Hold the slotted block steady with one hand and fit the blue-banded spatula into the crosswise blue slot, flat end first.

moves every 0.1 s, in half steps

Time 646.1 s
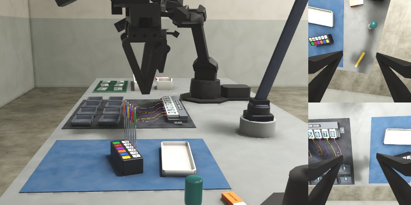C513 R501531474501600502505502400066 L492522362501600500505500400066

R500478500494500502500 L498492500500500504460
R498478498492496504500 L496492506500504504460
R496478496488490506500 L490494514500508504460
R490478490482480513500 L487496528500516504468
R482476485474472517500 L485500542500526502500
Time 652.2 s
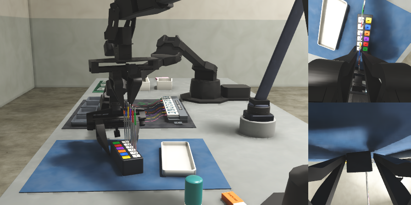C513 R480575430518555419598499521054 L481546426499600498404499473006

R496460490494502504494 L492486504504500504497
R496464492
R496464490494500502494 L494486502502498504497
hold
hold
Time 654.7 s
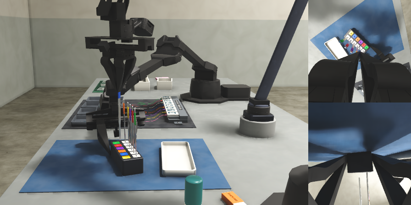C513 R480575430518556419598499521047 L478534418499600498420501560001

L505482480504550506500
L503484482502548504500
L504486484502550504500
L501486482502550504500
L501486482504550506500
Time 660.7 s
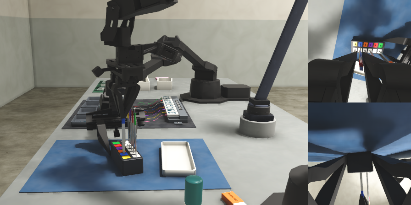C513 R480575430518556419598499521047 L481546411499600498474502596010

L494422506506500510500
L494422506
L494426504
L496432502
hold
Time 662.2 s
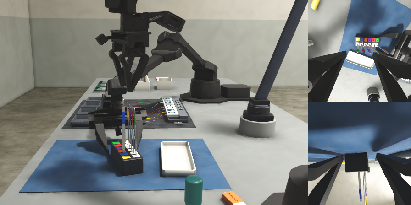C513 R480574433519557420598499522066 L484530408498600499474501596056

R472382555 L528452487
R478374555 L526452485
R484372554 L526452485
R487378548492498504500 L526452483
R489386544 L526454483
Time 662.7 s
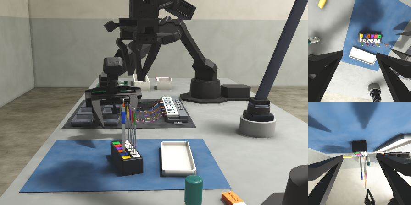C513 R476561444517556419598499520066 L489524406499600499474501597066

R491402536 L522458485
R491418528 L518464487
L512470492
R496442506
R498446502
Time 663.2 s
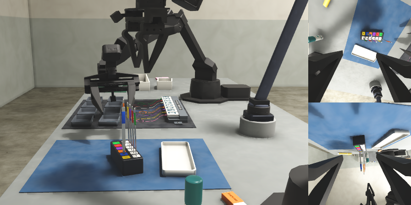C513 R475555450518556419598499521066 L491521404499600498474501596066

hold
hold
hold
hold
hold
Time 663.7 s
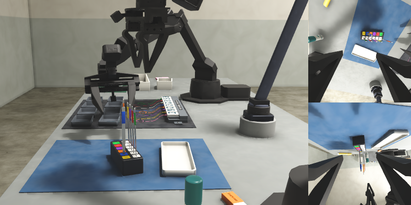C513 R475555450518556419598498521066 L491521404499600498474501596066

hold
hold
hold
hold
hold
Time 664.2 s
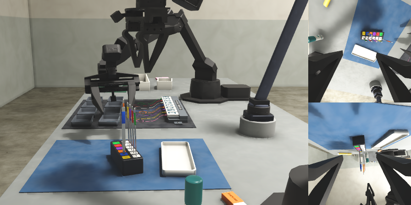C513 R475555450518556419598498521066 L491521404499600498474501596066

done
